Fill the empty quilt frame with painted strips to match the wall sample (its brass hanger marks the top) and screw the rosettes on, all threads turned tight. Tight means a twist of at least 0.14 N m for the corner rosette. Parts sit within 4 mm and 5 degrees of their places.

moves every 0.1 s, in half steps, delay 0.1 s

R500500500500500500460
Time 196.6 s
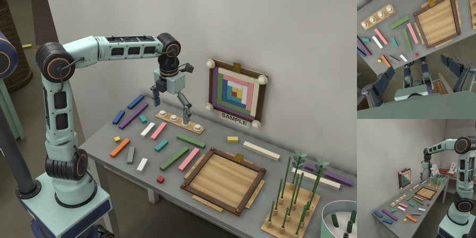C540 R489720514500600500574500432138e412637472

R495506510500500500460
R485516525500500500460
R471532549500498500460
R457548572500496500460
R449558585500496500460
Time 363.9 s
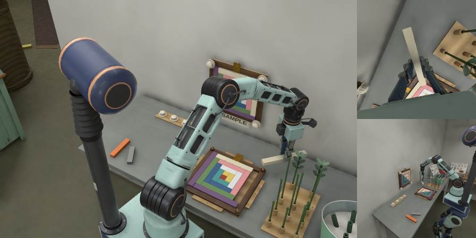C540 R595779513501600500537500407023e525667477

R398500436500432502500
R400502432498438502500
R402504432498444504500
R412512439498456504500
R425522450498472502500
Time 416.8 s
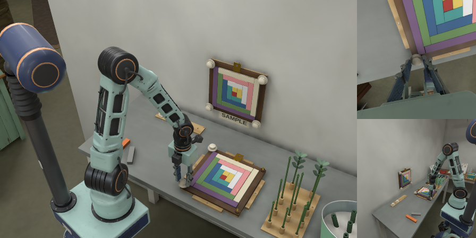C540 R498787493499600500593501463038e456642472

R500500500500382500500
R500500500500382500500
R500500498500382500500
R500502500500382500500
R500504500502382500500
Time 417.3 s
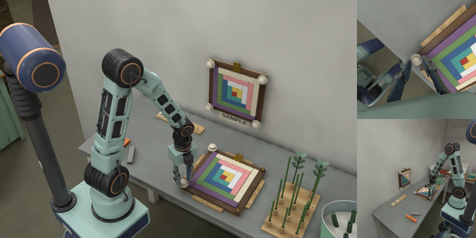C540 R498787493500600500573501568038e460641468

R500504500502382500500
R500502500500398500480
R498502500500482500500
R500500500500570500500e490500517
R500500500500612500500
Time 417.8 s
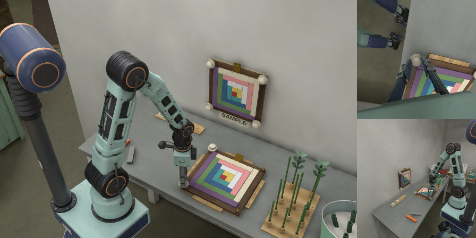C540 R498787493500600500521500598027e461641467

R500500502500620500500
R500500502500620500500
R500500502500620500500
R500500502500620500500
R500500502500618502500
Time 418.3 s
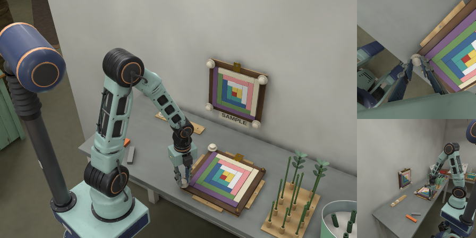C540 R498787492500600500597500523026e458642471

R500500502500618502500e481506524
R502500502500620500500
R502500502498618500500
R502500502500618502500
R502500502500618500500
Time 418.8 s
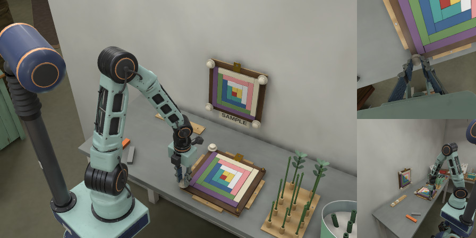C540 R498787493499600500564500423026e453643478

R502500500500620500500
R502500500500620500500e475512534
R502500500498620500500
R502500500498620500500
R502500500498618500500
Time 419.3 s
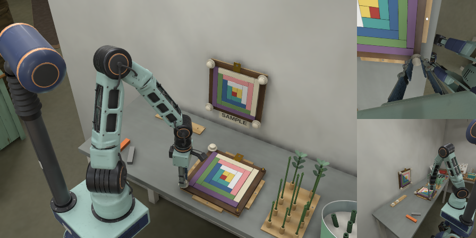C540 R498787493499600501457500410026e447646486

R500500500496616500500
R500500500496616500500
R500500500498618500500e464532555
R500500498498618502500
R500500498498616502500
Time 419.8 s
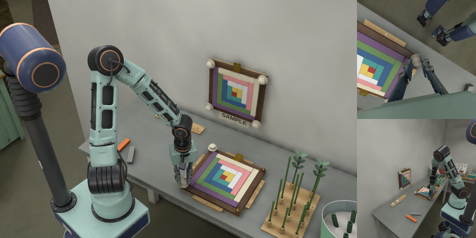C540 R499787493500600501400500499026e439653499

R500500498498610502500
R500500500498568500500
R500500500498524500500
hold
hold
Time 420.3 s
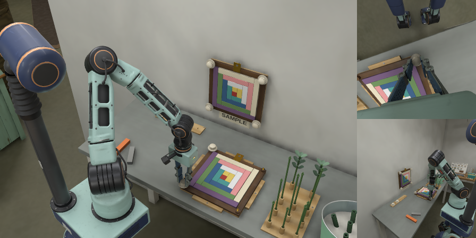C540 R499787493500600500420500559026e435659505

R500500500500450500512
R498500500500400500500
R498498500502382500500e529466455
R500498500502380500500
R500498500500382500500
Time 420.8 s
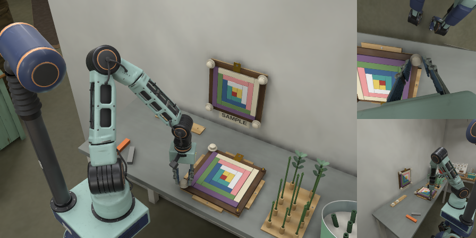C540 R498787493500600500400500493038e441651496

R500496500500380500500
R500498500502382500500
R500500500502384500500
R500500500500382500500
R500498500500382500500
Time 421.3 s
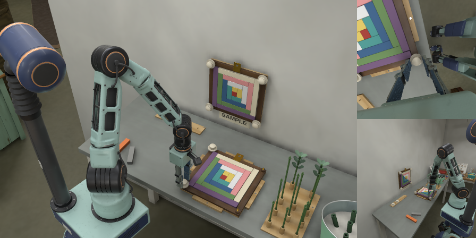C540 R498787493500600500463500407038e449645484

R502498500502380500500e519492472
R500500500502382500500
R500500500500382500500
R500500500500382500500
R500500500500382500500
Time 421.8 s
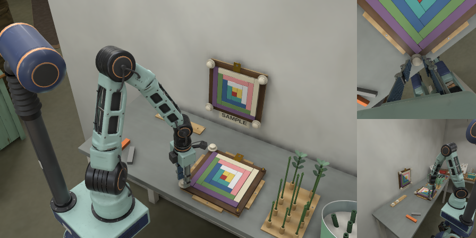C540 R498787493500600500568500427038e454643476

R500500500500382500500
R500498500500382500500
R500500500500382500500
R500500500500384500500
R500500500500382500500
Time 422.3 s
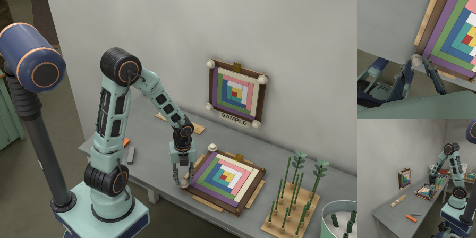C540 R498787493500600500595500530038e458642470

R500500500502382500500
R500502500500382502500
R500504500500384500500e511500493
R500504500500398500480
R498502498500482500500
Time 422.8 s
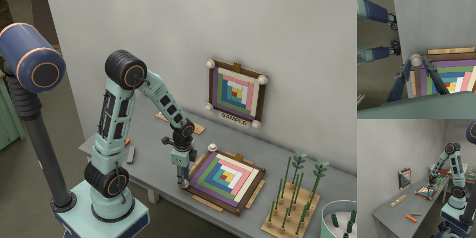C540 R498787493500600500516500599038e462641467

R500500500500570500500
R500500500500612500500
R500500500500620500500
R500500500500618500500
R500500502500620500500
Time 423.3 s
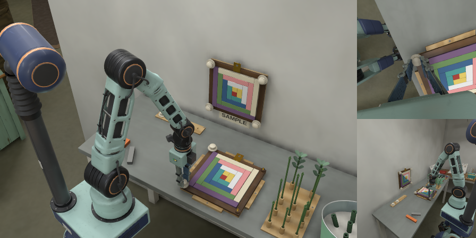C540 R498788493499600500577501564026e459642470

R500500502500620500500e481504524
R500500502500618500500
R500500500498618500500
R500500500498618500500
R500500500500618500500
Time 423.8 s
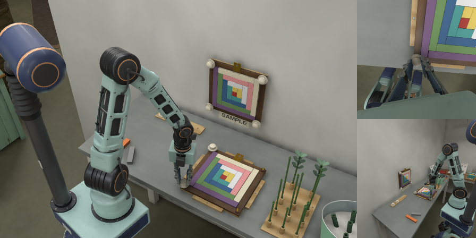C540 R498788493500600500591500457026e455643476

R500500500500618500500
R500500500498618500500e477510534
R500500500498618500500
R500500500498618502500
R500500498498620502500
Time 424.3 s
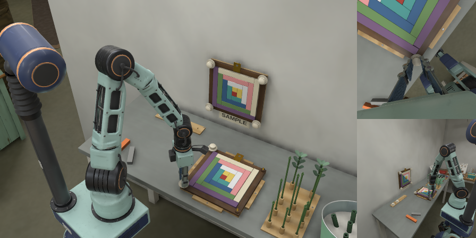C540 R498788493500600500501500400026e450645483

R500500498498618500500e470518541
R500500498496618500500
R500500500496618500500
R500500500496616502500
R500500500498618502500
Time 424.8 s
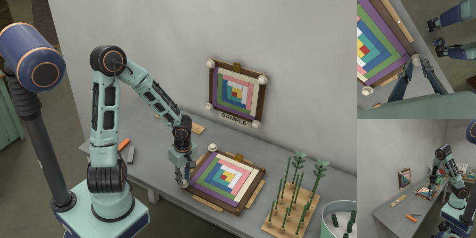C540 R499788493500600501410500456026e442650494

R500500500498620502500e464540555
R500500500498618502500
R500500500498610502500
R500500500498570502500
hold
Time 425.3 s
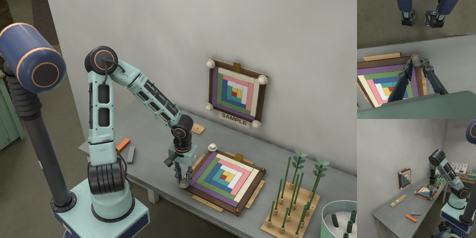C540 R499788493500600500417500556026e434659506

hold
R500500498500500500500
hold
R500500498500492500512
R500500498500450500500
R500500500500406500500
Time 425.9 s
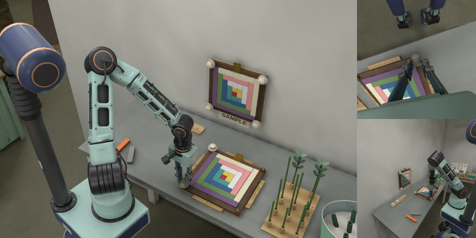C540 R499788493500600500415500553033e435658504

R500500500502386500500
R500498500502380500500e531466455
R500496500502382500500
R500496502500380500500
R500498500500382500500
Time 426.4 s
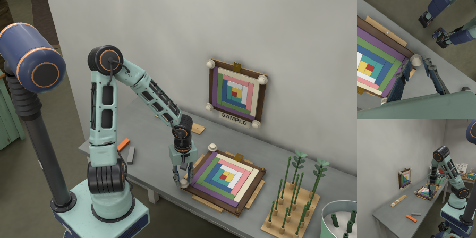C540 R498787493500600500413500450038e443649491

R500500500502382500500
R500500500502384502500
R500498500500382500500
R500498502500382500500e517490472
R498500500502382500500
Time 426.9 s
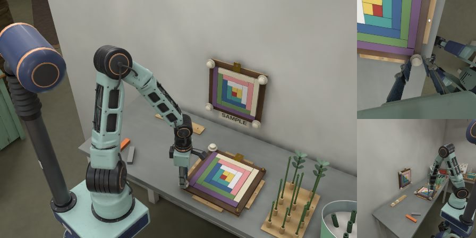C540 R498787493500600500507500400038e451644481

R500500500502382500500
R500500500500382500500
R500500500500382500500
R500500500500382500500
R500500500502382500500
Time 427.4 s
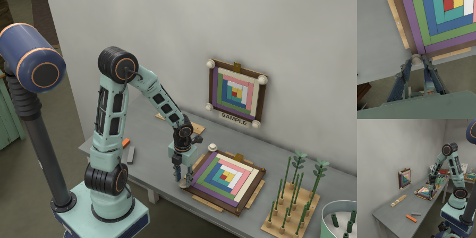C540 R498787493500600500593500464038e456642473

R500500500500384500500e512498485
R500500500500382500500
R500500500500382500500
R500500500500382500500
R500502500500384500500
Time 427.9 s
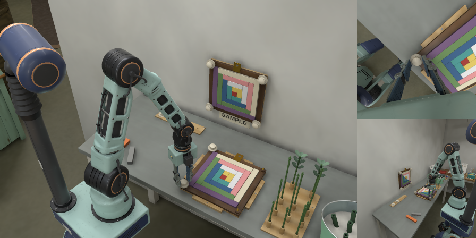C540 R498787493500600500573501568038e460642469

R500504500502382500500
R500504500500398502480
R500502500500482500500
R500500500500572500500e488500515
R498498500500612500500
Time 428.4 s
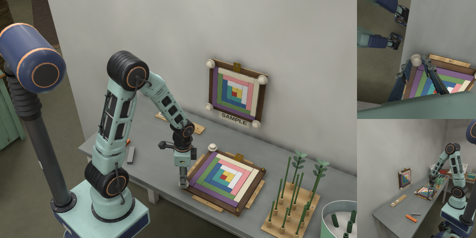C540 R498788493499600500521500598027e462642468

R498498500500618500500
R500498500500618500500
R500498500500618500500
R500498500498618500500
R500498500498618500500e481504526
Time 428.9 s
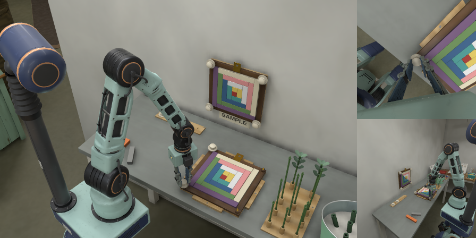C540 R498788493500600500597500524026e458642472

R500498500500618500500
R500498500500618500500
R500498500500618500500
R500498500500618500500e477508530
R500500500498616502500
